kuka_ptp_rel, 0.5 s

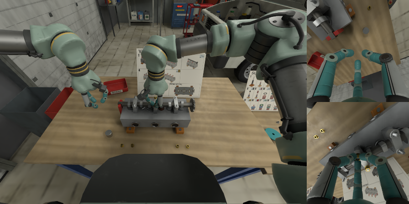R joints 109 14 -106 101 -101 90 -148, 455 -10 1018, 0 0 -100, 91 41 0, 8, tips 0 -11 147, 10 7 146, -11 6 146. L joints 124 47 -121 116 -98 90 -147, 434 241 1051, 0 0 -100, -100 1 0, 23, tips 0 20 147, 17 -10 147, -17 -10 147. Torso joints 384. Base. Head 0 48. Camera 105 1 1417, 67 0 -74, 0 -100 0

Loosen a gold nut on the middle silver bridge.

R: PTP_REL {A1 -1.29, A2 0.42, A3 1.84, A4 -0.20, A5 -1.72, A6 2.18, A7 19.35}
R: GRIP(13.2)
R: SET_thumb({thumb_x 0.0, thumb_y -13.3, thumb_z 4.8})
R: SET_index({index_x 13.7, index_y 9.2, index_z 6.7})
R: SET_middle({middle_x -15.3, middle_y 9.0, middle_z 7.6})
L: PTP_REL {A1 0.10, A2 -0.04, A3 0.03, A4 -0.05, A5 0.08, A6 0.10, A7 -0.07}
L: GRIP(23.7)
SET_torso({t1 -0.9})
